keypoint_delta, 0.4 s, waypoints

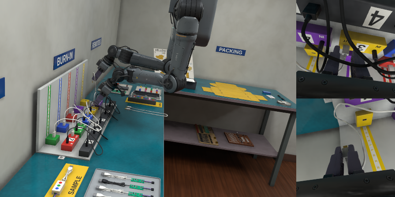R -265 447 1700, -50 86 2, -5 0 -100, 15. L -217 542 1533, -51 86 3, -6 0 -100, 27. Base. Camera 605, 4 30 95, 99 -14 0

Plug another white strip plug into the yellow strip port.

R488523451497498487499498516 L522425482500500498500500498 B500500500
